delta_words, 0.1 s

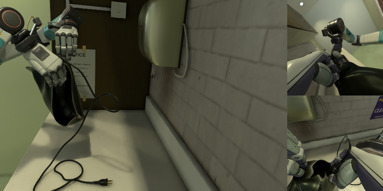R -281 176 736, 3 79 61, 90 24 -36, 23, tips 12 25 123, 25 62 123, 2 64 124, -12 54 120, -27 55 107. L -296 115 808, 5 95 -31, -14 32 94, 0, tips 14 -43 122, 22 -51 120, 4 -50 124, -13 -48 120, -28 -50 106. Camera 497, 2 28 96, 100 -8 0

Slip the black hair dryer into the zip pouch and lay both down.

R right 10 up 29 near 9 tipnear 2 ccw 1 tipright 4 close 14t509546476i495476491m502483493r500500500l500500500 L right 0 tipaway 0t508463475i497522488m502516491r500500499
